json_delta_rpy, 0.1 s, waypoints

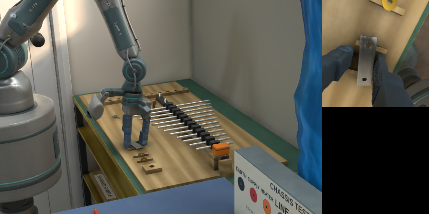R 394 -163 26, -14 -3 -99, -97 -19 14, 37. Base. Camera 177 -1748 707, 19 92 -33, 97 -22 -5

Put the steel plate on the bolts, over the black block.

{"arm": {"position": {"x": -0.8, "y": -0.1, "z": -1.7}, "rotation": {"roll": -0.1, "pitch": 0.1, "yaw": -0.1}, "grip": 0.13}, "base": {"forward": 0.7, "left": 0.3, "turn_left": 0.0}}
